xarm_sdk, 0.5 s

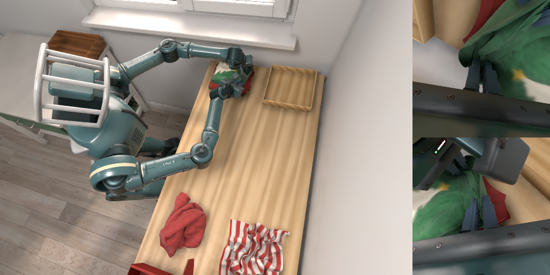R 633 159 67, 66 52 -55, 59 -80 -4, 8. L 692 247 66, 37 33 -87, -90 37 -24, 7. Base. Camera 401 -562 1045, -1 45 -89, 95 -26 -14
right.set_servo_cartesian([632.9, 158.8, 67.5, -175.8, -56.8, 32.9])
right.set_gripper_position(59)
left.set_servo_cartesian([692.1, 247.1, 66.0, -164.6, 25.4, -105.7])
left.set_gripper_position(54)
base.move(0.0, 0.0, 0.0)

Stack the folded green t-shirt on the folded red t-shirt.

right.set_servo_cartesian([638.4, 153.5, 64.3, -176.6, -55.9, 33.2])
right.set_gripper_position(280)
left.set_servo_cartesian([698.2, 243.7, 64.8, -164.5, 24.6, -105.6])
left.set_gripper_position(277)
base.move(0.1, 0.0, 0.0)
